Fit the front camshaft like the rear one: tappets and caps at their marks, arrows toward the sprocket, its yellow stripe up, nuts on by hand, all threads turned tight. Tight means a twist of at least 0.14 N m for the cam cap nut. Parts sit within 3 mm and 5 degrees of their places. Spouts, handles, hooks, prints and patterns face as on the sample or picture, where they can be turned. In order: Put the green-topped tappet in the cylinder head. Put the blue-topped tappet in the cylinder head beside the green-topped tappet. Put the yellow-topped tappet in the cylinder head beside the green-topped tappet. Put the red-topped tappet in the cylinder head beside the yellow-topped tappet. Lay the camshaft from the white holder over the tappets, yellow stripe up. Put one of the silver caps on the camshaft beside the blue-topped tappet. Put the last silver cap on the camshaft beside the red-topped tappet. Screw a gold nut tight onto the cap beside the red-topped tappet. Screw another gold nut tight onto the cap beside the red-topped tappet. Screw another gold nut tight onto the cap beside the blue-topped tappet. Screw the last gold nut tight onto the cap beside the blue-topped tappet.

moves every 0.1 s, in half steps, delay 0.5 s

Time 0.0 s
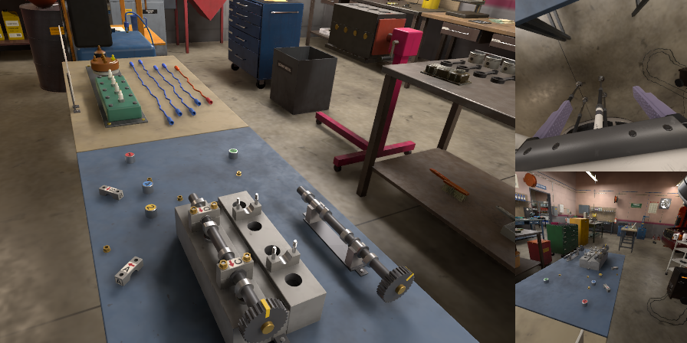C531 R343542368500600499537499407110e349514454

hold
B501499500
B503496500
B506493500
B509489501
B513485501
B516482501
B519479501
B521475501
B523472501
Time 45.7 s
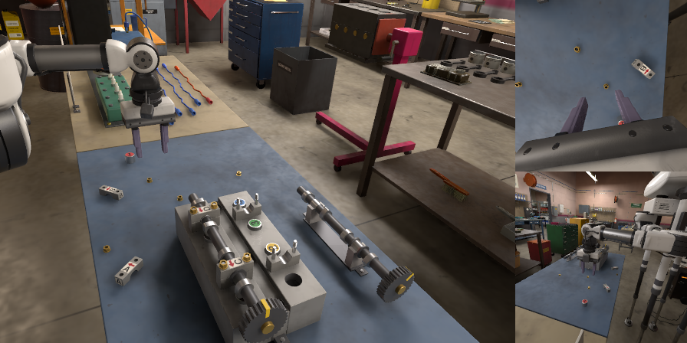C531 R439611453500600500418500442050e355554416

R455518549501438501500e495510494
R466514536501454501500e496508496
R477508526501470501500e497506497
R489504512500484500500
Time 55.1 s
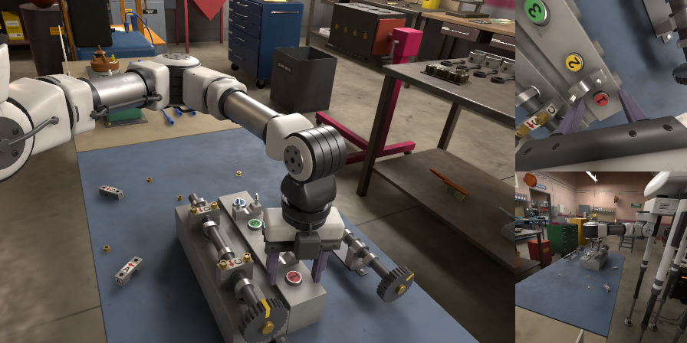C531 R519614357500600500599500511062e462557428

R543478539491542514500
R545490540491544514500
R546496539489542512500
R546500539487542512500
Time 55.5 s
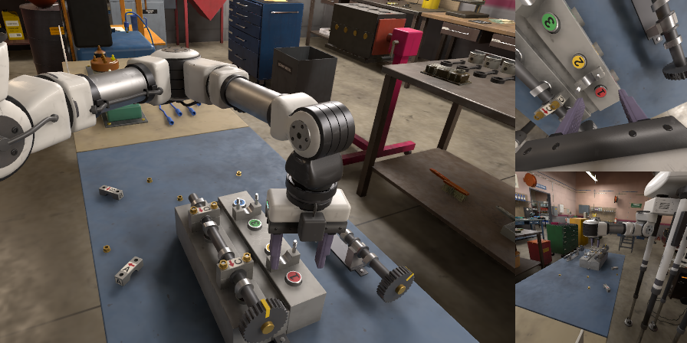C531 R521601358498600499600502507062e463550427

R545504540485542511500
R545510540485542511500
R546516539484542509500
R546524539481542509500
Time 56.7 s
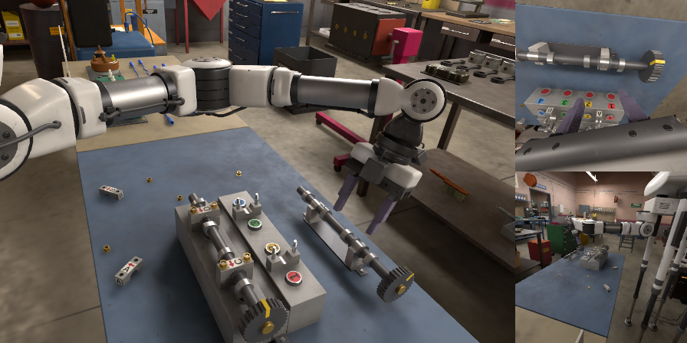C531 R550604383466593484562509422062e482555412

R501502501
hold
hold
hold
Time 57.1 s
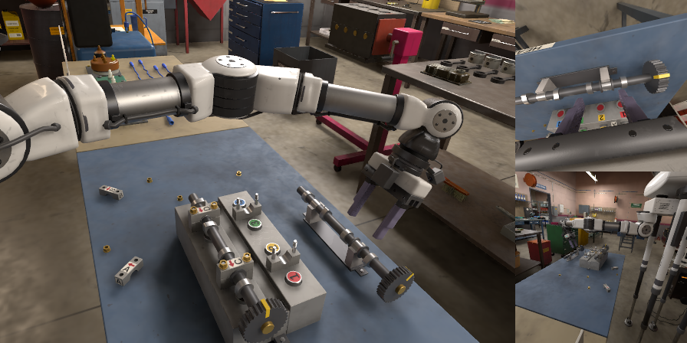C531 R556611389459589480545501410062e490551402

R496512498
R492522494
R488526492
R489524494500498500500
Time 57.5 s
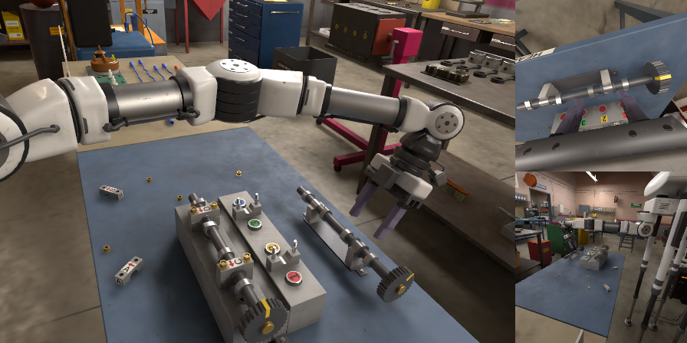C531 R557612389459589481543500410062e490552402

R490520495
R493514498
R497506500
hold
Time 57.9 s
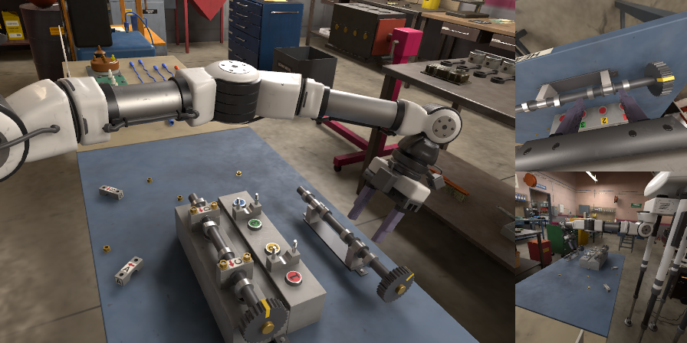C531 R556615388459589481543500410062e489553404

hold
R500500500500500500460
R500500500500500500460
R500500500500500500460
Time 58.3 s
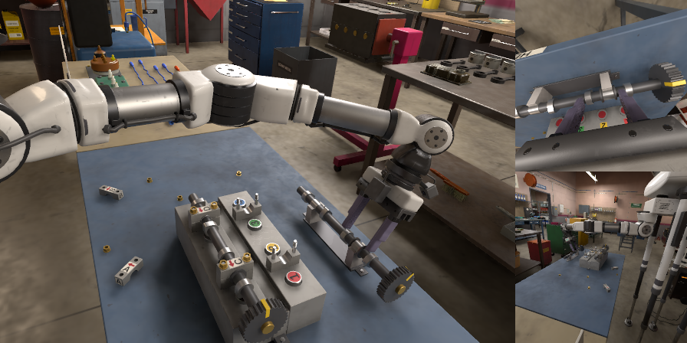C531 R554618388459589480544500410062e488555405

R500500500500500500460
R500500500500500500490
R500500500500500500490
R500500500502500496490
R500500500505500490500
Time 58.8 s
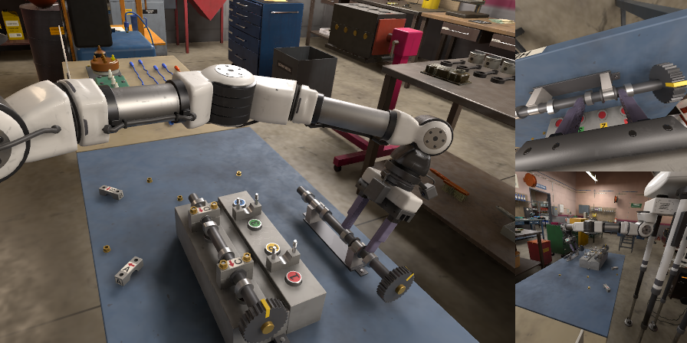C531 R554618388459589480544500410056e488555405

R500500500509500483500
R497500500511500476500
R497500500513500475500
R497502500513500475500
R497500500514500474500
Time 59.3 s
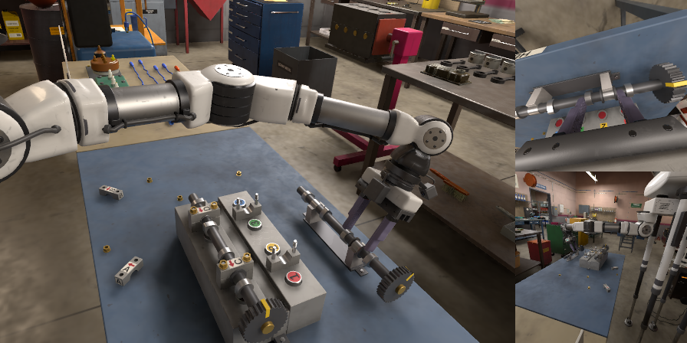C531 R554618388461590481544500410056e486554407

R497496500514500474500
R497492500511500476500
R497486500509500481500
R499476499506500489500
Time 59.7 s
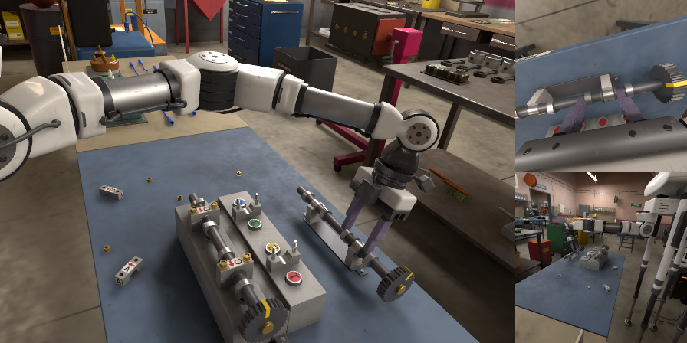C531 R553618387477597489544500410056e478551416

R499464499
R496452498500500497500
R489438494502502496500
R474436486503500494500
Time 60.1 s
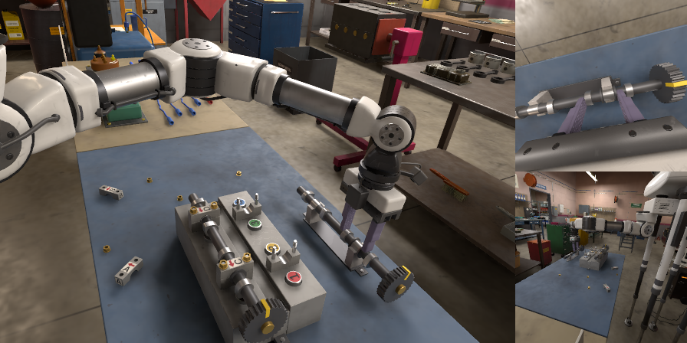C531 R553618387496600498544500410056e470547423

R454446476505500490500
R440460473505500488500
R438462470505502488500
R441460470506502489500
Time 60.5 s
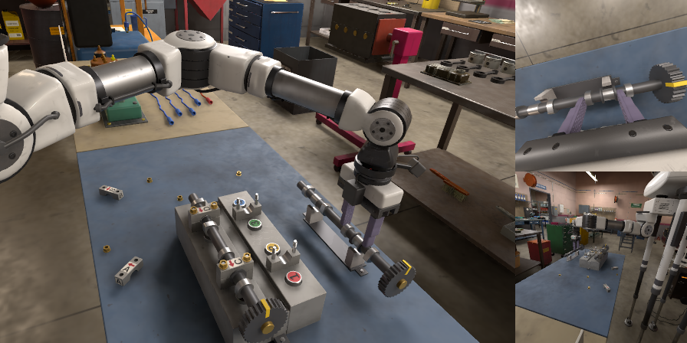C531 R552612387500600500544500410056e468543424

R439460469506502489500
R441460470505500488500
R441462470505500488500
R441460470505502488500
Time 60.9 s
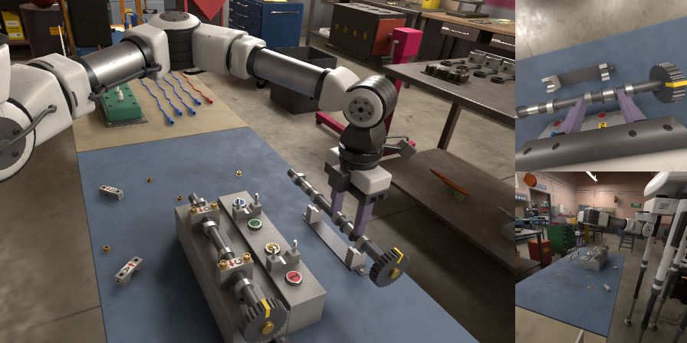C531 R542603382508600504544500410056e459536429

R441460470506502486500
R443468473505500488500
R452484476505500490500
R465496483505502493500
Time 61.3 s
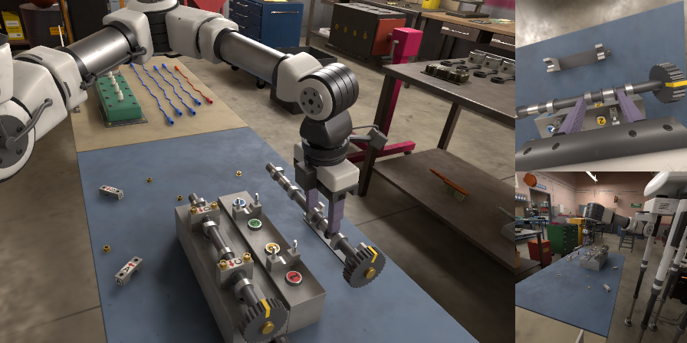C531 R529596376517598508544500410056e450530431

R483506491
R494506497500500497500
R499500499
hold
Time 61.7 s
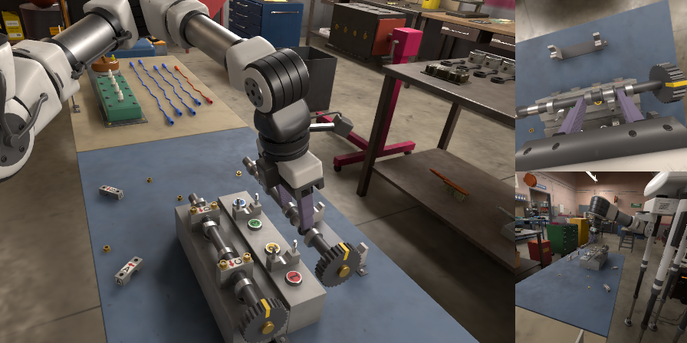C531 R517591370525596512544500410056e444525432

hold
hold
hold
R499506499
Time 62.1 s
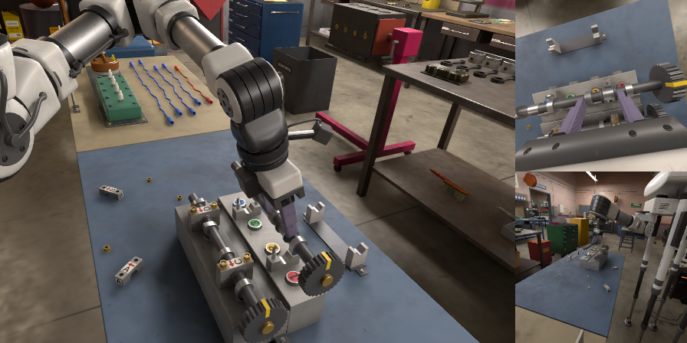C531 R513593368528595513543500410056e443525433

R499522499500498497500
R499532499
R499532499e508524503
R497526500
R497516500
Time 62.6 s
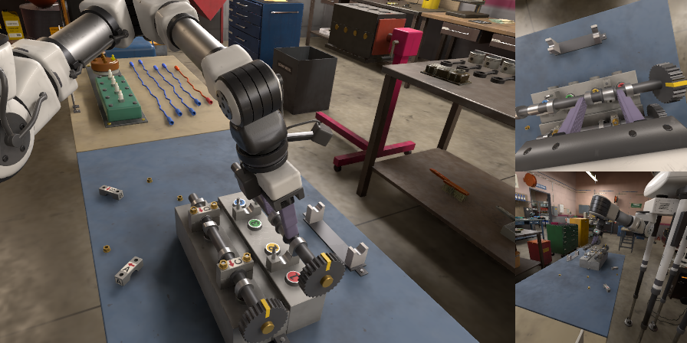C531 R514594368528595513543500410056e444526433

R497510500
R499506499
R499502499
hold
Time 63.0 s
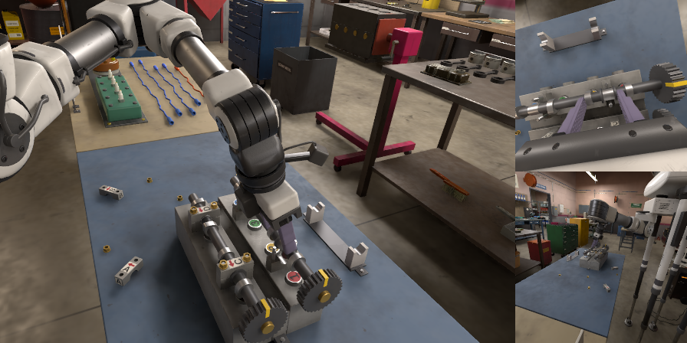C531 R514603368528595513544500410056e446531433

hold
R500502500500500500510
R500502500500500500506
hold
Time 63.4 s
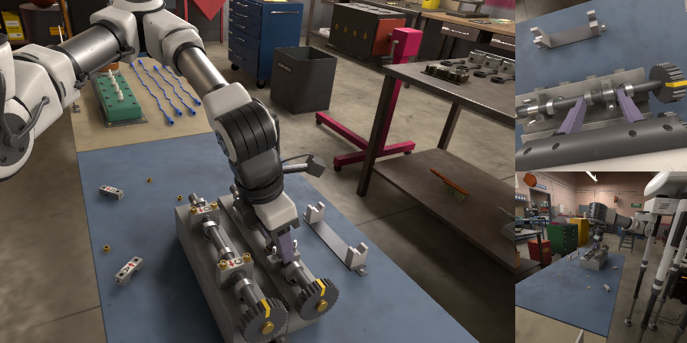C531 R513606368528595513544500410056e446532434

hold
R497494500
R493478498
R490468495
R489468494
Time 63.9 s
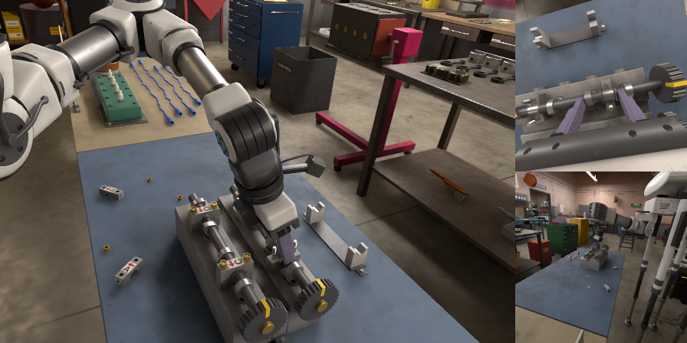C531 R514606368528595513544499410066e446532434

R492478497
R497490500
hold
hold
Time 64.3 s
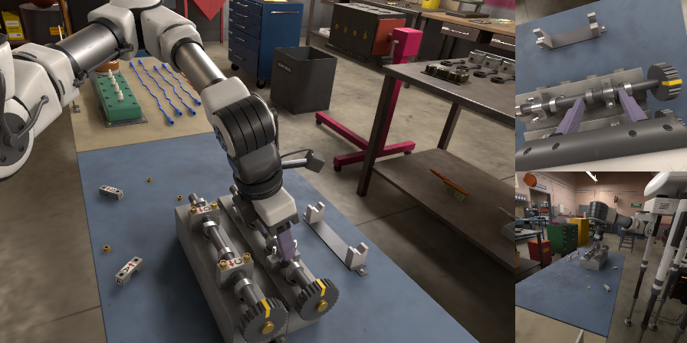C531 R512602367528595513544499410062e445530433

Re500490497
Re499472493
Re499458487
R500500500500500500512e498454486
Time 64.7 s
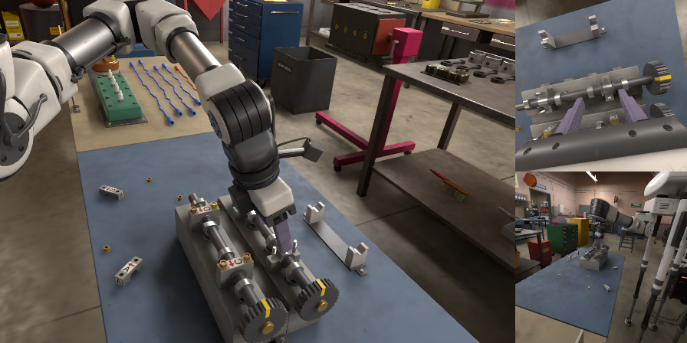C531 R511599367528595513544499410062e444528433

R497488506e488460489
R492474512499498501500
R478472536497492503500
R464482568494486503500
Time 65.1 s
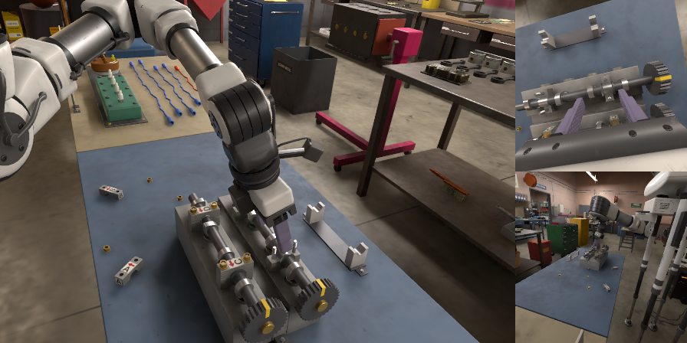C531 R511599367528595513544500410062e444523432

R453490588491482505500
R449492592491482505500
R446494592491482505500
R442498591493480507500
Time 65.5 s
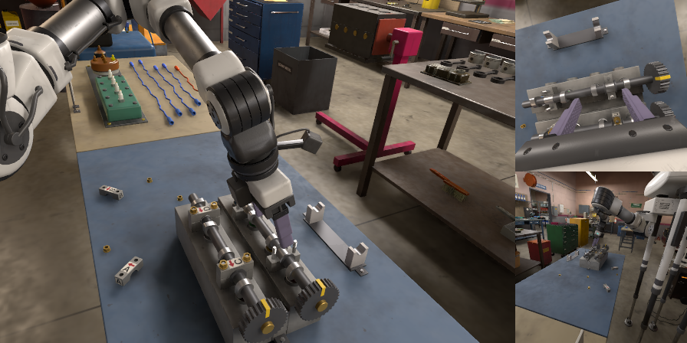C531 R509595371527595513546499411074e438517432

R436504587493480507500
R429510580493480507500
R421516571494480505500
R416522562495480507500
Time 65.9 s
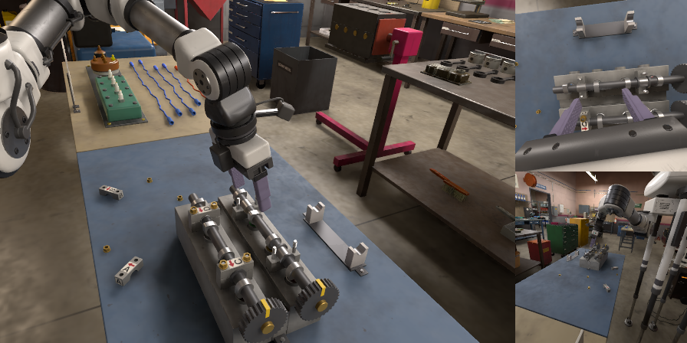C531 R498593391522597510558495418074e412519435

R410530552494482508500
R406536542495482507500
R403538536495482507500
R403538533495484507500
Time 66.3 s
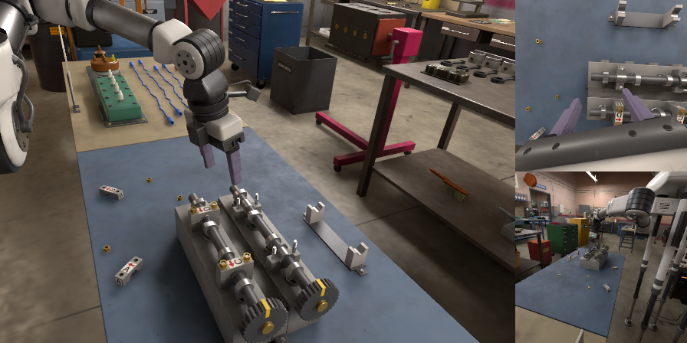C531 R483595408517598507569494428074e388523432

R405540532495484507500
R405540532495482507500
R403538533495482507500
R403538533495482507500
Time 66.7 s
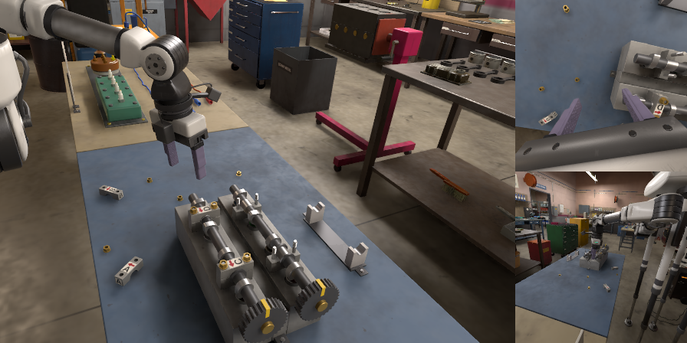C531 R463603419511599505579495439074e368527423

R406538534495482507500
R409538531498484507500
R425530525498488507500
R447520519498490504500
